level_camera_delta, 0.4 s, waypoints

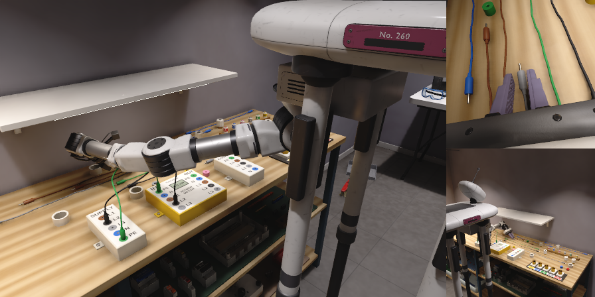R -355 581 1055, 54 65 53, 70 -1 -71, 20. Base. Camera 611, 0 43 90, 100 0 0

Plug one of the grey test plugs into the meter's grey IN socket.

R503517504500499500500 B500500500
